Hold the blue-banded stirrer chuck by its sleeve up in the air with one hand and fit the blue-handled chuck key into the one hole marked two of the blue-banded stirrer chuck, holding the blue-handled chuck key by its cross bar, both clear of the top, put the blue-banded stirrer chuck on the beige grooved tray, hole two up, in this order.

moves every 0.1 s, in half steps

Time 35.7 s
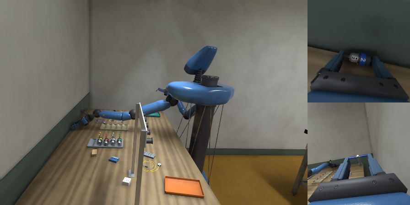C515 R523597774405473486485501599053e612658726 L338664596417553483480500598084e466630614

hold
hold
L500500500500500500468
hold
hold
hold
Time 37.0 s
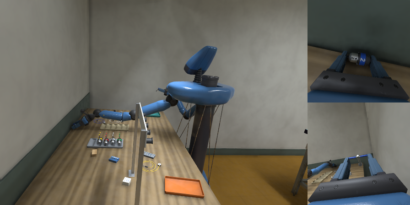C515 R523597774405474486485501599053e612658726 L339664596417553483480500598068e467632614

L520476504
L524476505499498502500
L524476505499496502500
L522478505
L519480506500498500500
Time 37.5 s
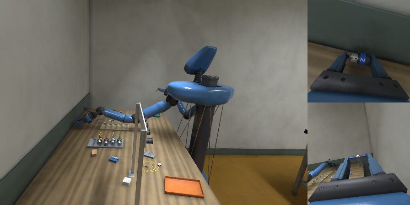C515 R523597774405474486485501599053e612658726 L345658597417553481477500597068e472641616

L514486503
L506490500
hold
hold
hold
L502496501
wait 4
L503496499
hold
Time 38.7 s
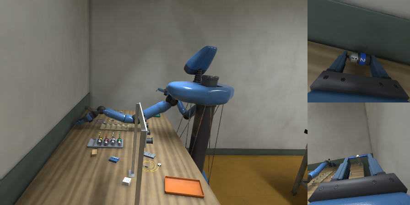C515 R523597774405474486485501599053e612658726 L346657598418553480477500597068e473642616

hold
hold
R502496501 L500494500
R502488501e500490500 L500486500e500490500
R501478498e501478498 L502474501e500478500
R501468498e501466498 L503464499e502466501
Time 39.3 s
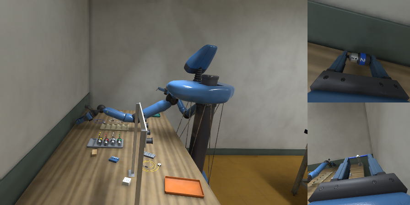C515 R523594774405474486485501599053e612656726 L346653598418553480477501597068e473640616

R503458499e500460500 L503456499e500460500
R502450501e498456504 L503448499e500458500
R502448501e498456504 L502446501e498458499
R502456501e499458502 L500452500e500458500
R503460499e500460500 L500458500e500458500
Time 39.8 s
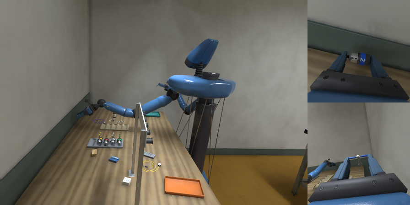C515 R523581774405474486485501599053e612644727 L346640597418553480477500597068e472628616

R501460498e500460500 L500458500e500460500
R501456498e500460500 L502456501e500460500
R502456501e500458500 L502454501e500460500
R502456501e500458500 L502454501e500458500
R502458501e500458500 L501456498e500458500
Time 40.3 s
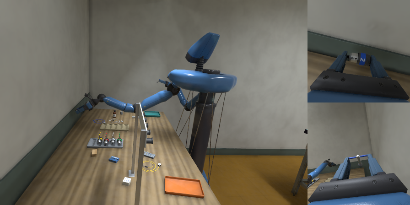C515 R523569774405474486485501599053e612632727 L346629598418553480477500597068e472617616

R503458499e500460500 L501456498e500460500
R501462498e501462498 L502460501e500462500
R500460500e500460500 L502458501e500460500
R502460501e500460500 L502458501e500460500
R502460501e500460500 L503458499e500460500
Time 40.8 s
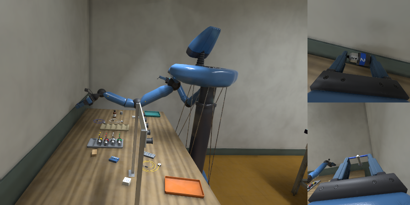C515 R523558774405474486485501599053e612621727 L346618598418553480477500597068e472605616

R503458499e500460500 L503456499e500460500
R503458499e500460500 L500456500e500460500
R502464501e501462498 L500462500e500462500
R500472500e502466494 L502470501e502464501
R500482500e502476494 L502480501e502476501
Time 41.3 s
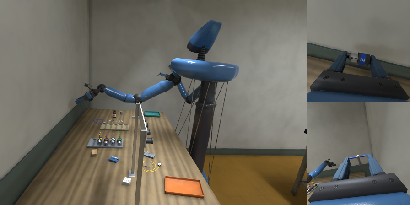C515 R523549774405473486485501599053e612611726 L346608598418553480477500597068e473595616

hold
hold
hold
R503496499
L503494499
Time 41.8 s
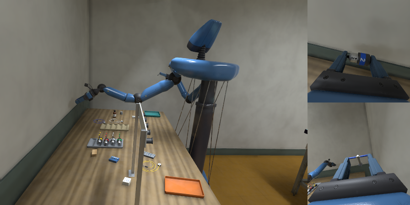C515 R523548774405474486485501599053e612610726 L346608598418553480477501597068e473593616

L505496498
L513504495501498498500
L523516490502496496500
L542530483505492493500
L559542477506490492500
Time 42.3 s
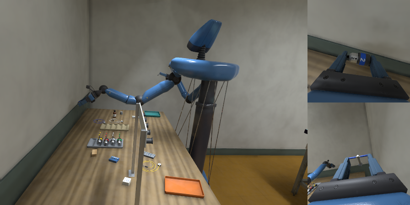C515 R523549774405474486485501599053e612610726 L353613595421557478473499596068e476598615

L567550473505490489500
L570552472505490487500
L570552472505488487500
L570554472505488487500
L570554472505488487500
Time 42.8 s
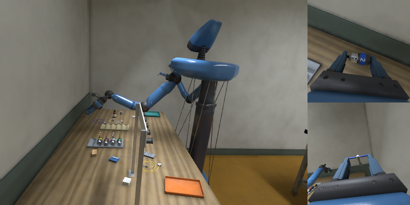C515 R523548774405474486485501599053e612610726 L372629587431567474463498593068e488611614

L572552473505490487500
L572552473505490487500
L570552470505488489500
L570552472505488489500
L569554474505488487500
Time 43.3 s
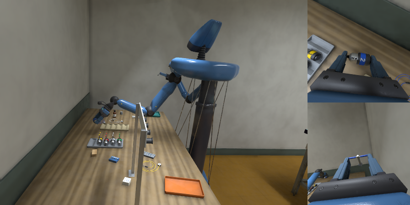C515 R523548774405473486485501599053e612610726 L392644580442576471453499588068e500620613

L566552475505490487500
L561552477505492489500
L544550483503494493500
L527548492502496494500
L512542496
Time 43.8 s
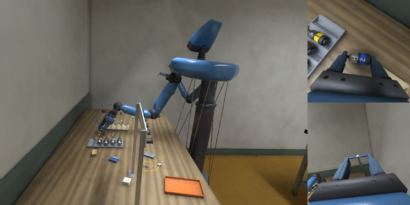C515 R523548774405473486485501599053e612610726 L404659575450582470448500585068e509625613

L503534499
L500526500
L502518501
L502508501
L502502501
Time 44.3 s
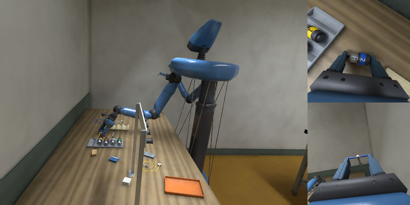C515 R523548774405473486485501599053e612610726 L404664575450582470448500585068e510625613

hold
hold
L501498498500498500512
hold
L500498500
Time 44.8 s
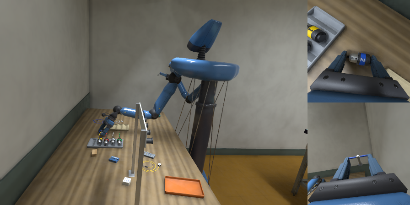C515 R523548774405473486485501599053e612610726 L404664575451582470447500585078e510625613

hold
hold
L504496502
L508490506
L514480508500498500500
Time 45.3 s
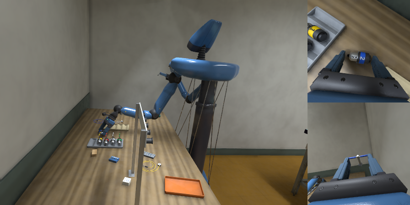C515 R523548774405473486485501599053e612610726 L405663576451582470447500585080e511626613

L517468511500494500500
L514466512504482502500
L507474509509464504472
L499480508514448503500
L493486508517436505500
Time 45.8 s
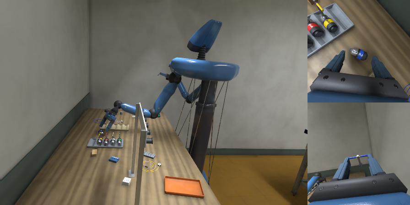C515 R523548774405473486485501599053e612610726 L407656579460583462423492563076e509625615

L491490507517430505500
L493488508517428505500
L492488510519428506500
L491488511519430506500
L494488510517430505500
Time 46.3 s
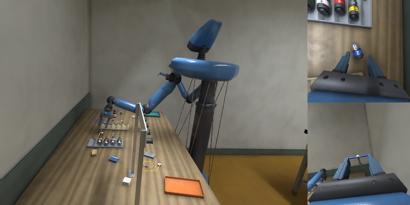C515 R523548774405473486485501599053e612610726 L405653581484589457402481498052e494616616

L493488512517430505500
L493490512515436506500
L494490510513446505500
L495494507509464504500
L497496501506482502500
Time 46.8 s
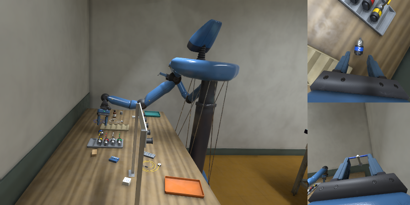C515 R523548774405473486485501599053e612610726 L403651584500593464415480450052e482605615

L500498500
hold
hold
L501506498502500501492
L502514494502498501500
L503526486504498502500
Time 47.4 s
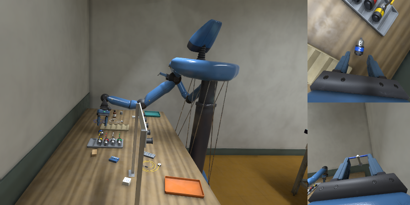C515 R523548774405473486485501599053e612610726 L403652583500594465416481448052e482605614

L501536481503498503500
L501538483
L499534487502500501500
L500528489
L501520492
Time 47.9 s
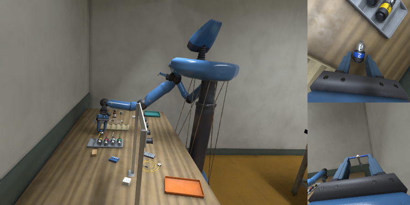C515 R523548774405473486485501599053e612610726 L403662579499594467417481447044e483605612

L500512496
L499506497
hold
hold
L500500500500500500478
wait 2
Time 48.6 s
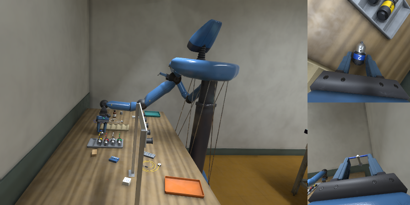C515 R523548774405473486485501599053e612610726 L403664579499594467417481447044e483605611

hold
hold
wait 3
L502500501500500500510
L502500501500500500505
hold
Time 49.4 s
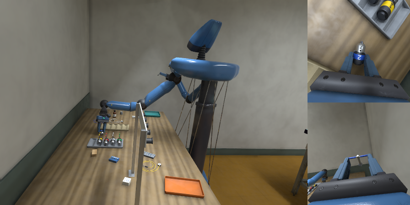C515 R523548774405473486485501599053e612610726 L403664579499594467417481447034e483605611

hold
hold
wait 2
L499500497
L499502497500500500483
hold
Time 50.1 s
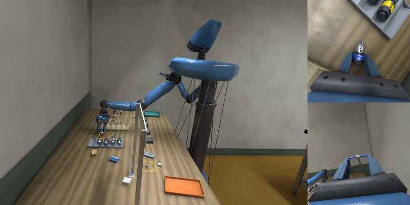C515 R523548774405473486485501599053e612610726 L403664578499594467417481447039e482605611

hold
hold
hold
hold
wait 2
R495504491503498499500 L502488501
